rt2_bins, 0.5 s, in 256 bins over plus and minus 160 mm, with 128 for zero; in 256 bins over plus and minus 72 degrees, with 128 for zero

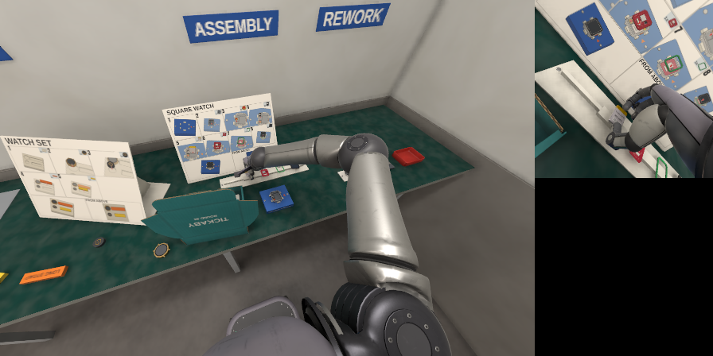R 612 -107 40, 0 8 -100, 100 6 0, 15, tips 14 20 91, 15 57 92, 6 37 55, -8 35 49. Base. Head -19 51. Camera 124 -26 615, 60 -20 -78, -32 -95 0

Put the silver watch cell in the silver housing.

0 68 78 137 131 128 123 255 128 128 128 128 128 128 128 128 128 128 128 128 128 128 128 128 128
